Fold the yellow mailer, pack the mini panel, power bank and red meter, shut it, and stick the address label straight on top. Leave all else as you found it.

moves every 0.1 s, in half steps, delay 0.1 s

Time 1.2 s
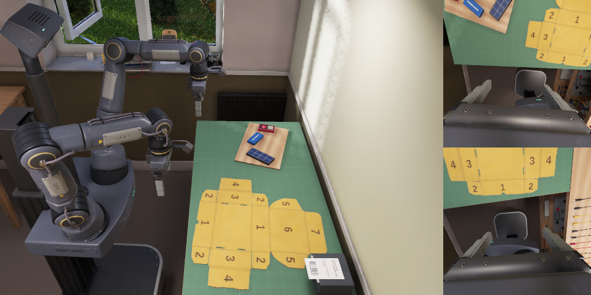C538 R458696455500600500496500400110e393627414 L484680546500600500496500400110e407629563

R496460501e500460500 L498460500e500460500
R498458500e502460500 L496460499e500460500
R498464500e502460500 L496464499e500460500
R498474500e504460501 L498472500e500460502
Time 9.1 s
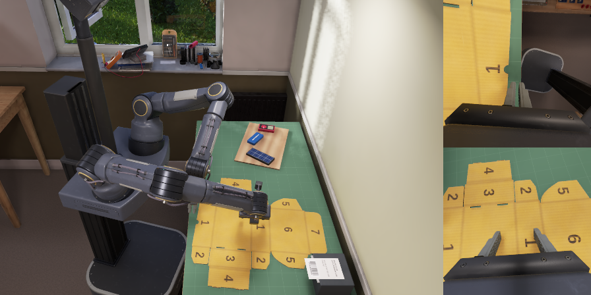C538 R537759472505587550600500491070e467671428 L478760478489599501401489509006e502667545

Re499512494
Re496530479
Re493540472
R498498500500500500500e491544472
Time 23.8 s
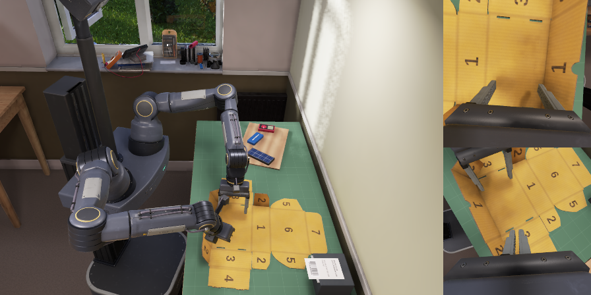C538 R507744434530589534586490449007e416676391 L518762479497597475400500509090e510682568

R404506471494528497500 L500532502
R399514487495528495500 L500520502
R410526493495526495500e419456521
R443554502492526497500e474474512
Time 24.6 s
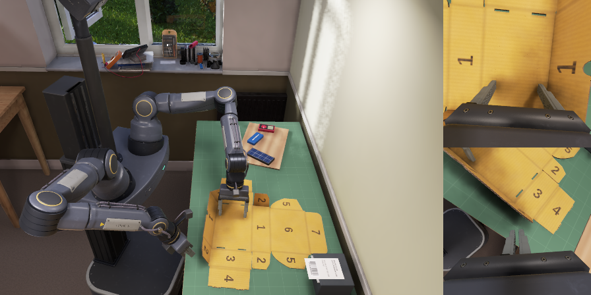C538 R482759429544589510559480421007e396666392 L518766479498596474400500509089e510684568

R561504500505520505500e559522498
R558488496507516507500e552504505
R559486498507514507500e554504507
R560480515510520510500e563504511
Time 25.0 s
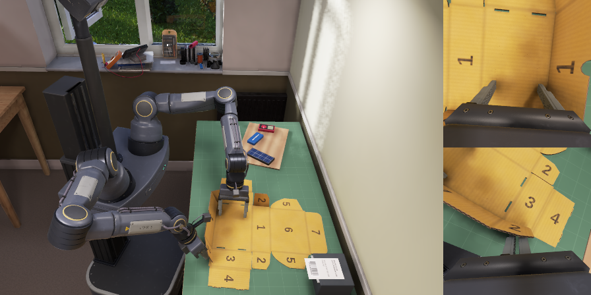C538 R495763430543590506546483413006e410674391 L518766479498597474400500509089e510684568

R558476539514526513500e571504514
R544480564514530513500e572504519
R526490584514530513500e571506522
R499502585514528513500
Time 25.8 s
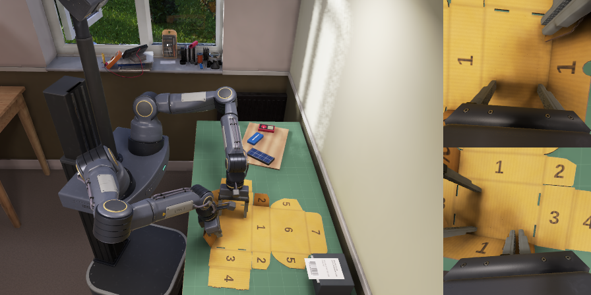C538 R505760451529595510512506401006e434676398 L518766479498597474400500509089e510684568

R496500499510518510500e497512495
R516490478507514507500
R532482455505510505500
R527484438
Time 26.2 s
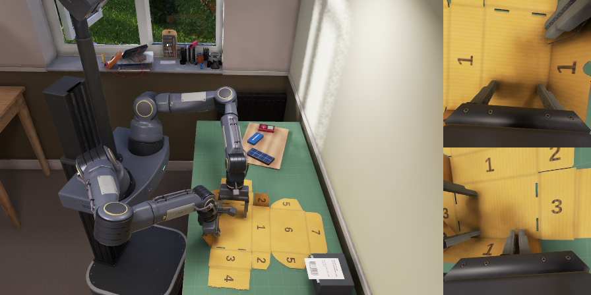C538 R503761453523596514494516401007e434678397 L518766479498596474400500509089e510684568

R514492429500500502500e476508488
R523500425493500507500e502512498
R541508426486500512500e532512512
R558512433483500513500
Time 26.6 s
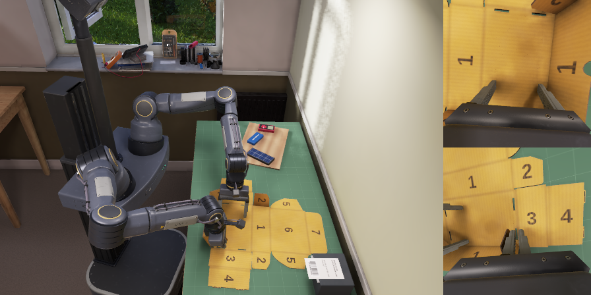C538 R509759439521597514491517402007e431679396 L518766479498597474400500509089e510684568

R569514441481500515500
R576516450481500515500
R579516457481500515500e589530558
R578516459481498515500e590538568
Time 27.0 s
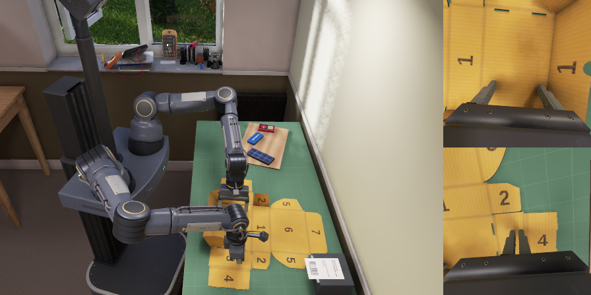C538 R524762423509600501490502401007e446683403 L518766479498597474400500509089e510684568

R576516462483498513500e592542579
R549510476488500508500
hold
hold
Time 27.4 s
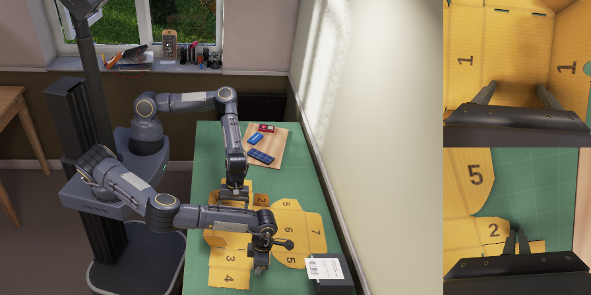C538 R538765416499600491491491401007e463690417 L518766479498596474400500509089e510684568

hold
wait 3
R500500500
hold
hold
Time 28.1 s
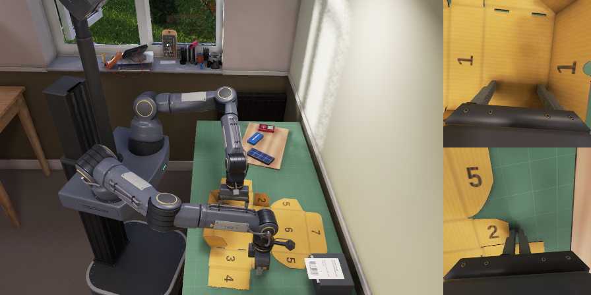C538 R539765416499599490491490401007e463690418 L518766479498596474400500509089e510684568

hold
R499508504
R499516506
R500512510
R500502514498500500500
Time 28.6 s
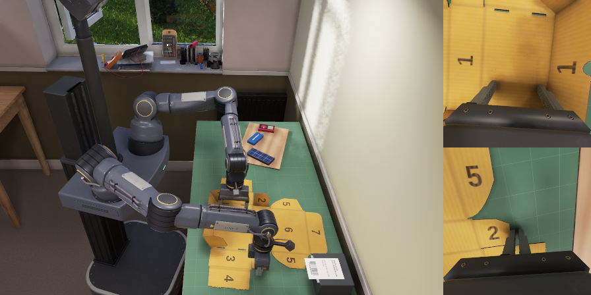C538 R539767416499599490491490401007e463691418 L518766479498596474400500509089e510684568

R500496514494500501500
R500486512491500503500
R500474514489500502500
R501466518490500500500
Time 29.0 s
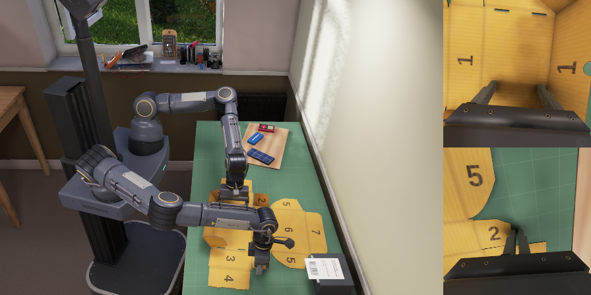C538 R539766417499599485490485402006e464689419 L518766479498597474400500509089e510684568

R501460527506498499500
R502456535523498498500
R504458545533500498500
R504464558539500497500
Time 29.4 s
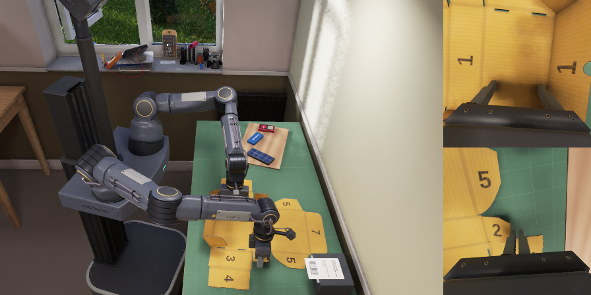C538 R539759419499599484491484402005e464684419 L518766479498597474400500509089e510684568

R505472574541498495500e496516489
R508486585539496497500
R508510583534480494500
R507532574530462489500
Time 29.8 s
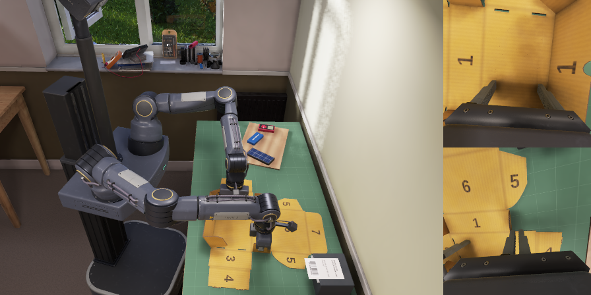C538 R541750433502599514491514401007e463685417 L518766479498596474400500509089e510684568

R505554566525452486500
R503570555517448483500
R500556536508446479500e506550503
R501530520501444480500
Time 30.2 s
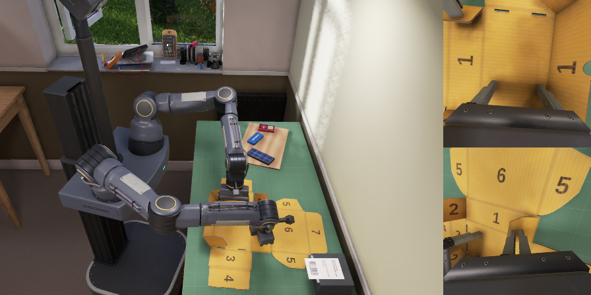C538 R542758446503595531520530407007e464695418 L518766479498596474400500509089e510684568

R499512508498442479500
R500500502498440477500
R498482489496440479500
R497462473489440480500
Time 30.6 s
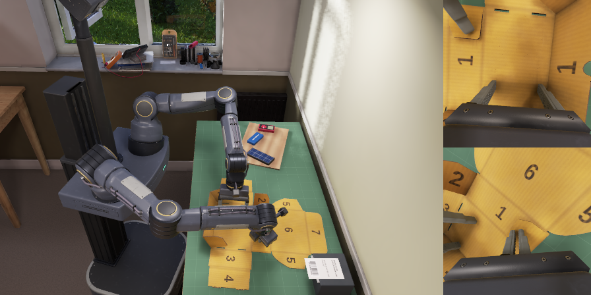C538 R542764450503594534562525425007e464699418 L518766479498596474400500509089e510684568

R496450455485438481500e495472495
R493454444482438485500e495476495
R493470436476438488500e496478497
R491490437471444491540
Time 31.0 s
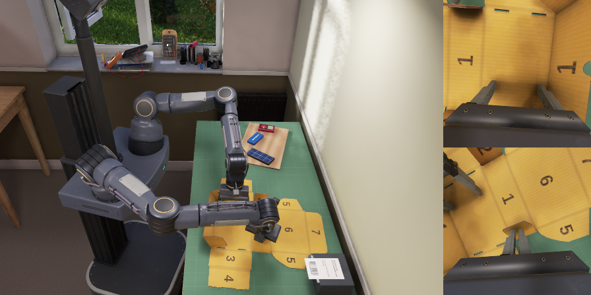C538 R542755441502597526593507465007e463694417 L518766479498596474400500509089e510684568

R483512458468466497540
R477526480467488500540
R483520493479498502540
R492508499492500501540
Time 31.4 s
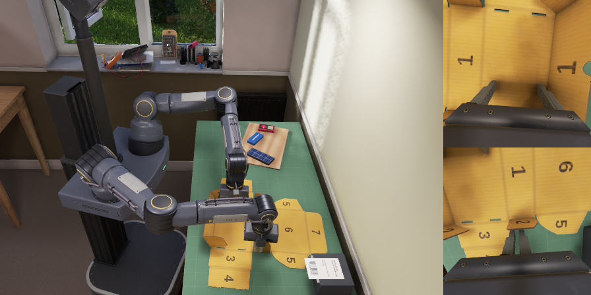C538 R538757432501600504600499491015e461690416 L518766479498596474400500509089e510684568

R498500502500502500540
R498500500500502500540
R500500500500500500540
R500500502500500500540
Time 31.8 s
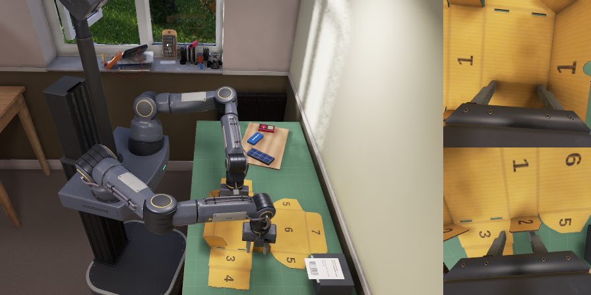C538 R538758431501600500600500491048e461689415 L518766479498596474400500509089e510684568

R500500502500500500540
hold
hold
R498498500
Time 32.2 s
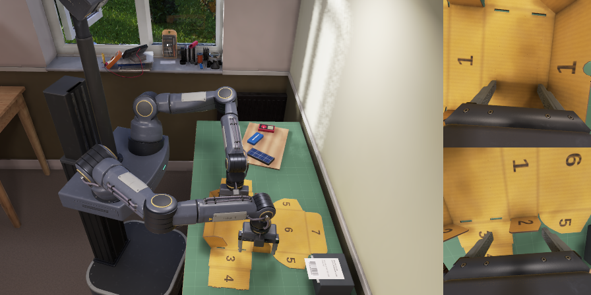C538 R538758431501600500600499491105e461689416 L518766479498596474400500509089e510684568

R497498504
R498500522
R497500540500500502500
R490494533
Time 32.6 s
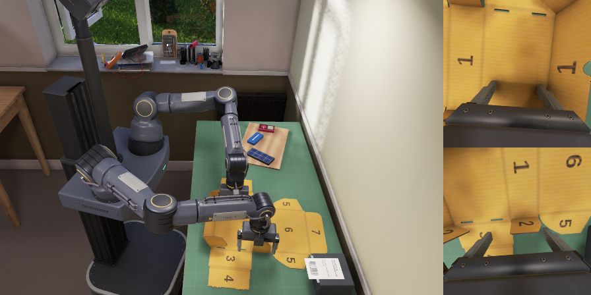C538 R537758433501600500600499491109e461689416 L518766479498596474400500509089e510684568

R481486515501500504500
R473476503503500509500
R467468502502500514500
R459468503501500516500e496486497
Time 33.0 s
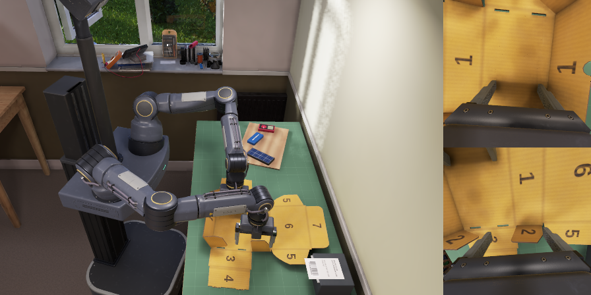C538 R535755437498600501600502491110e461686416 L518766479498596474400500509089e510684568

R450470506501500516500e490490490
R436478505501500516500e477488480
R426488505502500514500e470490473
R422502505502500513500
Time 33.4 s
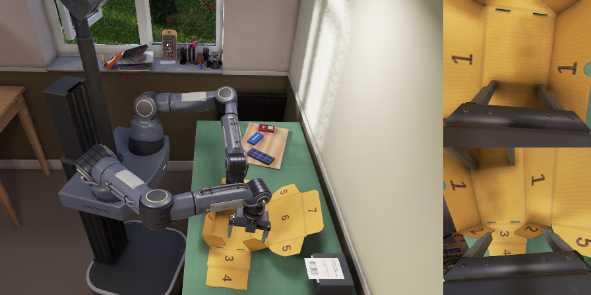C538 R528748438490600501599510491110e458682413 L518766479497596474401500510089e510684568

R432518504
R453528502500500502500
R476532500499502494495
R490532500501502496500
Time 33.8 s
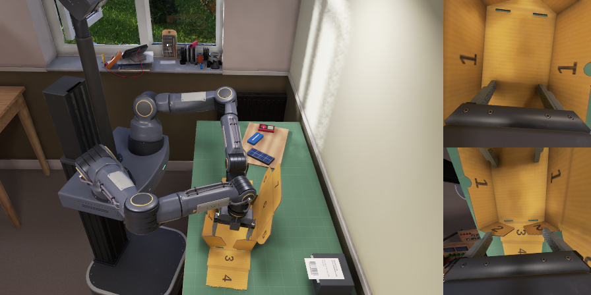C538 R514747440489599501599511491108e450680407 L518766479497596474401500510089e510684568

R498530498502500502477 L500512502
R504530499501500504500 L499474508e499486508
R506530499502500502472 L498430514502492500460e495460519
R508528501500500498500 L497398518504472501460e489432518
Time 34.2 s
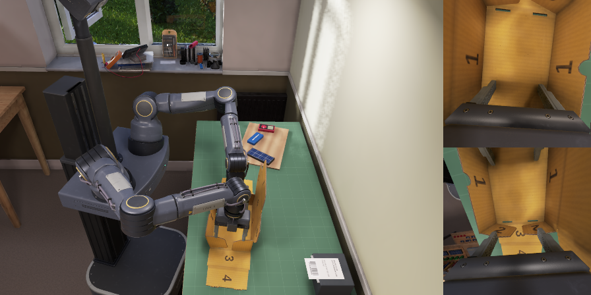C538 R514749440494600500599506491083e448680405 L518764480497597474400500510090e510683569

R508526501501500494493 L498396526508452503460e481416515
R508526501501500494500 L499426553511444504500e479428529
R506526501501500496500 L502454582511442504460
L507482601511440506460
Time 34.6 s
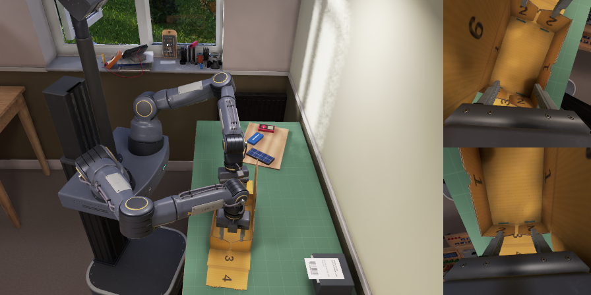C538 R515751439499600500600501491058e447681405 L518745486503598479402499480066e506668574

L509498603511442506461
R502526502504500503500 L510506605511440504500e476466559
L512510606511440504500e476474557
L521522601511442506500e480484545
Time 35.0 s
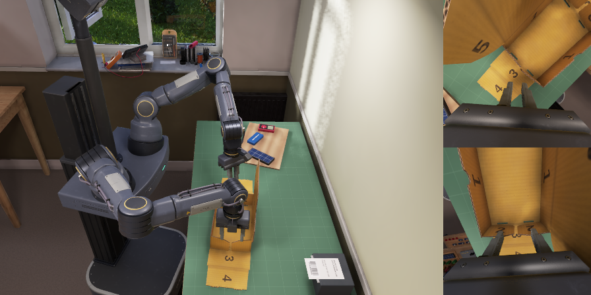C538 R516751439501600499600499490058e447680404 L519743509507599489421499439012e501658587

L529534592511442506500e486494532
L531546589511440504500e494504525
L529554578511442504500e501514516
L520576558511442504500e517532497
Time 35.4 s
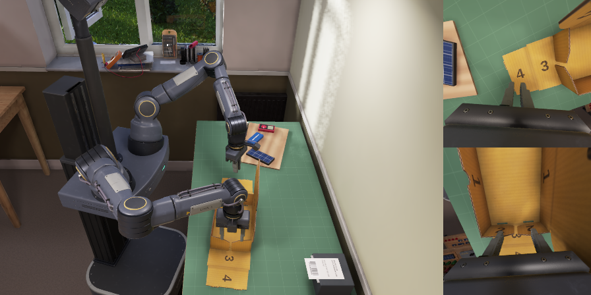C538 R516751440501600499600499490058e447680404 L524749530505600500455503411012e497656595

L510586534511446504500e525542482
L504556513508468501500
L502522502
L500502498500498500500
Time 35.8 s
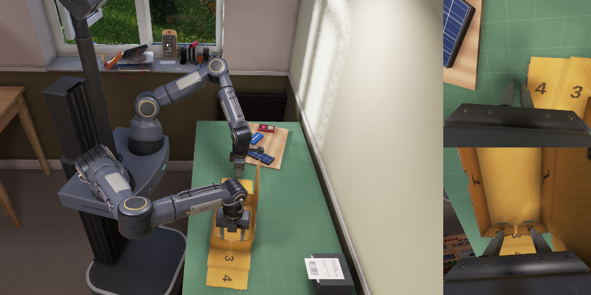C538 R516751440501600499599499490058e447680404 L527764538501600508489508401012e501663593

hold
L500498500
hold
hold
R502530502 L503512496500502500500
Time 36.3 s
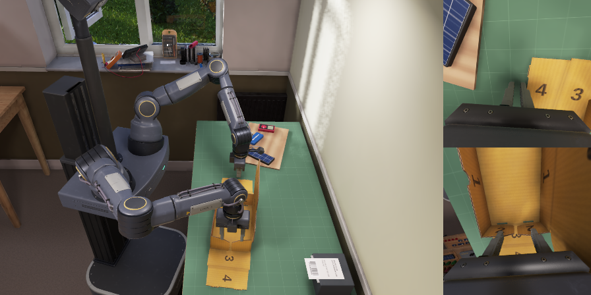C538 R516751440501600499599498490058e447680404 L527765538501600509491509401012e501663593

L505520493500504500500
R502532502 L506516487500504500500
R502534502 L503504484
L500496486
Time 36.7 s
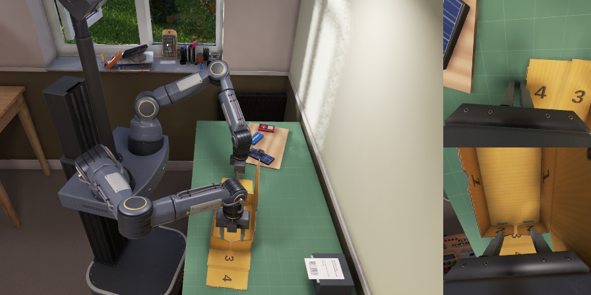C538 R516751440502600499599498490058e447680404 L528767537501600509489509401011e502665591

R502534502 L501488492502500498500
L500478490497500495500
L500470486487502494500
L500464478475502494500
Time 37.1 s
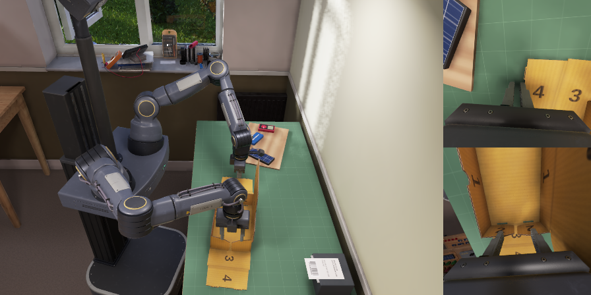C538 R516751440502600499599498490058e447680404 L528765537502599511489511401011e502663590

L501464472467500494500e476488555
L499468469462500495500e475498561
L499476469460500495500e475506561
L500484465458498495500
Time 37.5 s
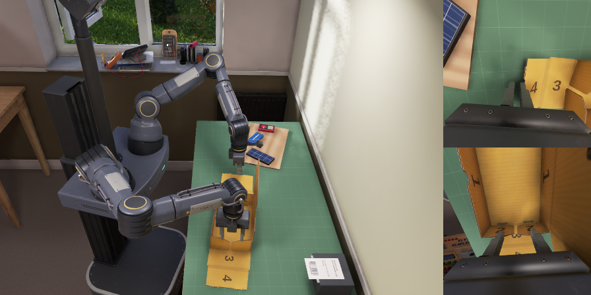C538 R516751440502600499599498490058e447680404 L527757533507599490489490401011e497660600

L500490465461498493500
L502508468469496489500
L501518472479494482520
L498490467488492476500
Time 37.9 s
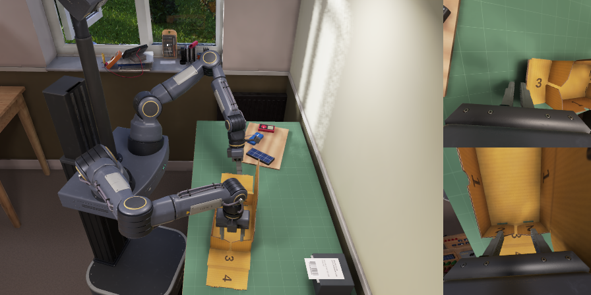C538 R516751440502600499599498490058e447680404 L527756527513593465490466407012e493662610

L497450461497490473540e487434459
L497440449501488472540e494446452
L495448434501488470540e509474449
R504536503 L494462416501490470530
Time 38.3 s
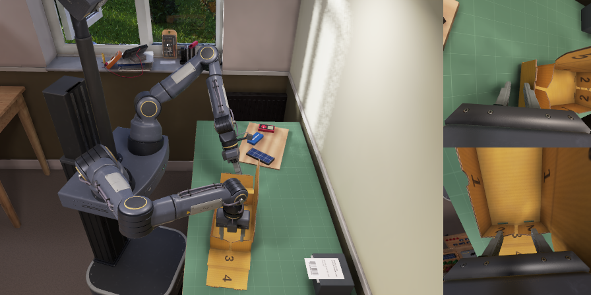C538 R516751439500600499599499490060e447680404 L527750521531587462489463408027e492652602

L492480403505492472500
L494506404510494479500
L494526420513496486500
L496522455509498493500
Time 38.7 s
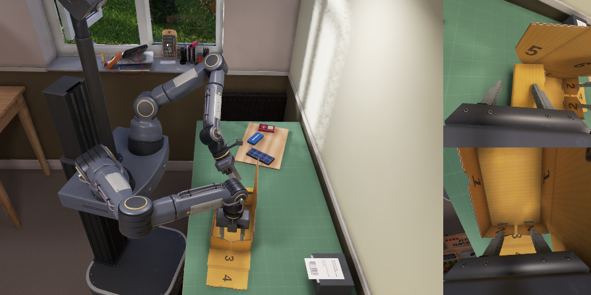C538 R516751440501600499600499490057e447681404 L525745500552579469489470405064e500656584

L499510484
hold
hold
L502514488516500499477
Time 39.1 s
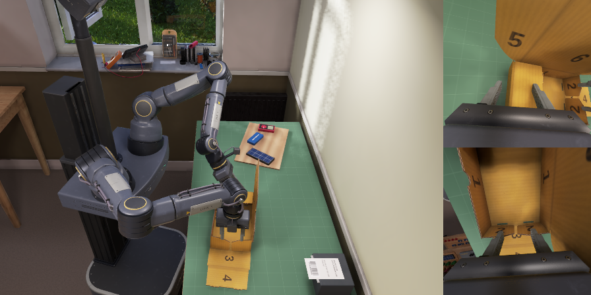C538 R516751440502600499599498490057e447681404 L524747494555579472489474404064e503659575

L502524476531500497500
L499526480537500496500
L499526492533500498500
L500530500520500499500
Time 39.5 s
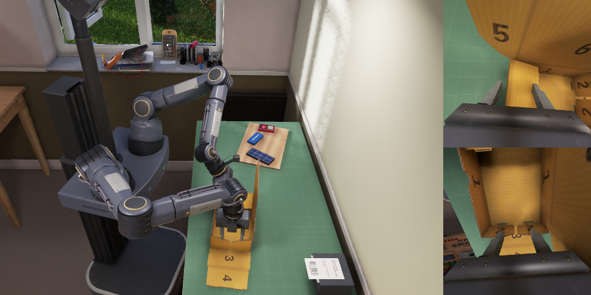C538 R516751440502600499600498490058e447680404 L524751491557581486488491401058e503660562

L502532500508500499500
L502538502510500500500
L503538507516500499478
L503534509516500499500
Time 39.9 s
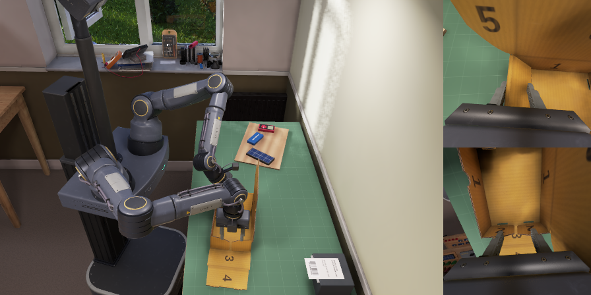C538 R516751440501600499600499490058e447681404 L524757491558581497489504401042e503663555

L500528502512502500490
L500522500508500501490
L501512504502500500490
L501506504496500501490
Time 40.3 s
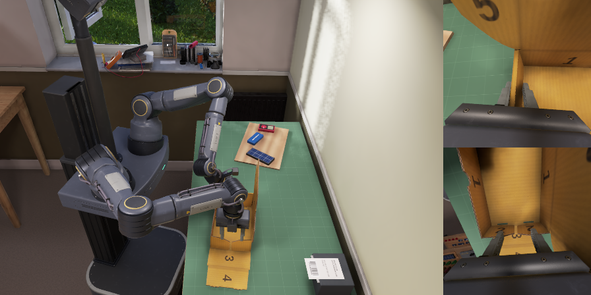C538 R516751440501600499600499490058e447681404 L525761495559581505489514402023e503665551

L501502504491500503500
L501502496483500503492
L501502494479500502500
L501504496486500502500
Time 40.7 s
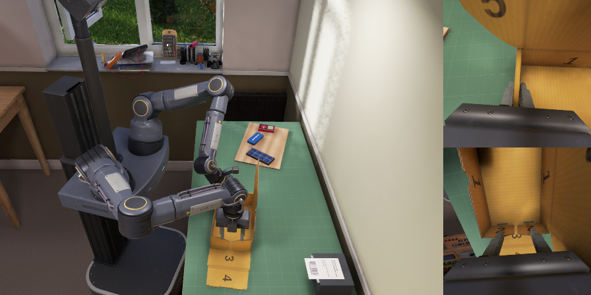C538 R516751440501600499600499490058e447681404 L525761495558582498488506401011e504664556

L500502498498500502497
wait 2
L500504498500500500500
L500504500
hold
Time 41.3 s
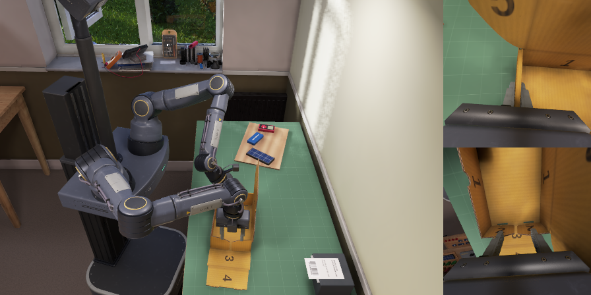C538 R516751440501600499600499490058e447681404 L525761495557582494489500401008e504665558

L500506500
L500512500e506514503
L500518500
L502524500498500498500
L502530498499500494500
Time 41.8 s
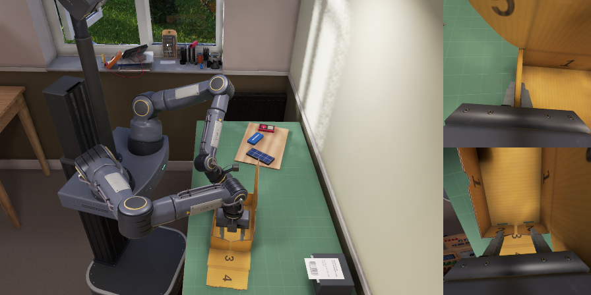C538 R516751440501600499600499490058e447681404 L525761495558581494489500401009e505666558

L502534498499500494508
L502536498499500496500
hold
L502534500
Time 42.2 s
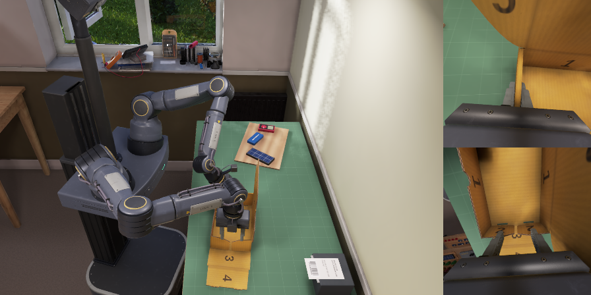C538 R516751440501600499600499490058e447681404 L525762495560580494489500401009e505667557

hold
hold
L504528499
hold
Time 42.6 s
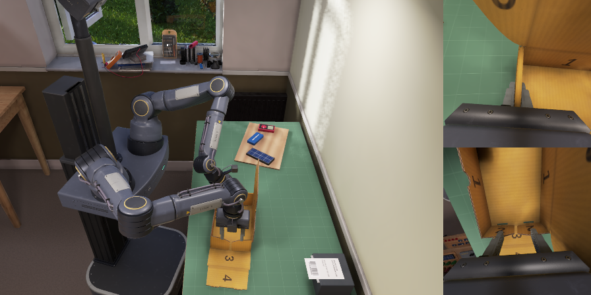C538 R516751440501600499600499490058e447681404 L525763495559580494490500401009e505667558

hold
L506532499500500490500
L506534499500500488500
L506536499500500486500
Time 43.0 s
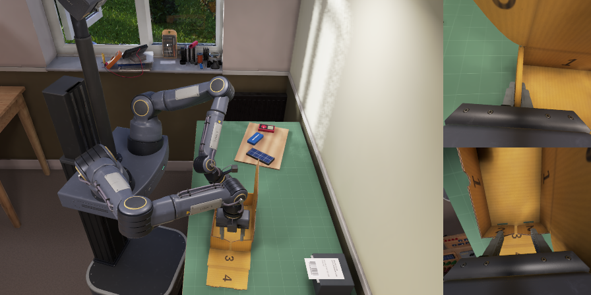C538 R516751440501600499600499490058e447681404 L525763495559580494490500401009e505667558

L506538499
hold
hold
L506540499500500486500
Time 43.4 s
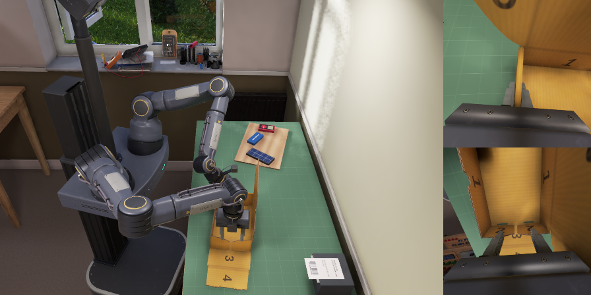C538 R516751440501600499600499490058e447681404 L525763495560580493490500401009e505667557

L506542499
R505504497500500500500 L505502497500500500500
hold
R502506498
